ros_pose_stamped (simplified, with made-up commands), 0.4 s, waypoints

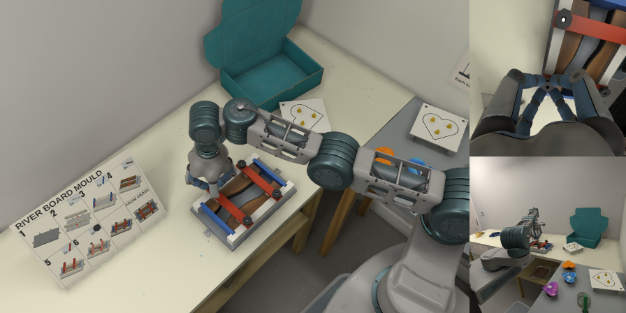R 582 125 82, 0 0 -100, -87 49 0, 18, tips 0 -19 156, 19 0 156, 0 18 156, -18 0 156. Base. Camera 111 435 1049, 43 -35 -83, -65 -76 -1
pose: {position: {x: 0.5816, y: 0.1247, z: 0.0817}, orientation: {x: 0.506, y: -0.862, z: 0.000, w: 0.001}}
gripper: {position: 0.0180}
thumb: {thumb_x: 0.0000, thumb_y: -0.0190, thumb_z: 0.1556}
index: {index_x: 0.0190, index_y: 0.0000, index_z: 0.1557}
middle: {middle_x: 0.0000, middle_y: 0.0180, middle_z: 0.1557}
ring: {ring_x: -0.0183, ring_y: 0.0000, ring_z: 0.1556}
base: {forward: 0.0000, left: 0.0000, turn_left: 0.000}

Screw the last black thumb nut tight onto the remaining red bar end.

pose: {position: {x: 0.5810, y: 0.1245, z: 0.0822}, orientation: {x: 0.744, y: -0.669, z: 0.000, w: 0.001}}
gripper: {position: 0.0030}
thumb: {thumb_x: 0.0000, thumb_y: -0.0083, thumb_z: 0.1507}
index: {index_x: 0.0037, index_y: 0.0000, index_z: 0.1475}
middle: {middle_x: 0.0000, middle_y: 0.0019, middle_z: 0.1466}
ring: {ring_x: -0.0034, ring_y: 0.0000, ring_z: 0.1475}
base: {forward: -0.0001, left: 0.0000, turn_left: 0.000}
